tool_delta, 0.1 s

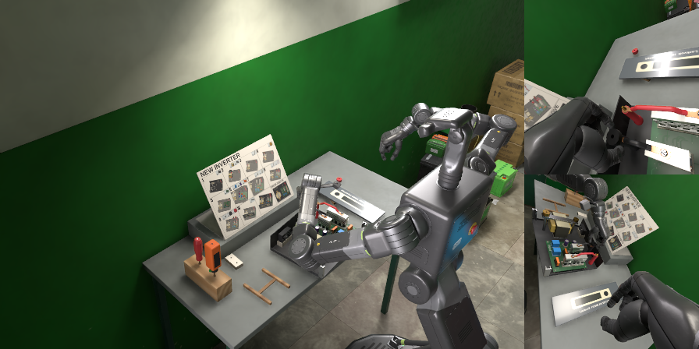R 517 1104 1690, 0 100 0, -100 0 1, 7, tips 15 31 124, 15 62 125, 6 43 74, -10 40 66, -21 39 60. L 190 1267 1574, 1 100 0, 3 0 -100, 17, tips 15 -24 124, 15 -70 126, 6 -44 72, -10 -40 63, -22 -40 57. Base. Camera 1375, 0 57 82, 100 1 0

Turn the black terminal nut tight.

R500500500500500500501t500500500i500500500m500500500r500501499l500500500 L499500499501499471501t499500500i500500500m500500502r500500502l501500503 B500500500
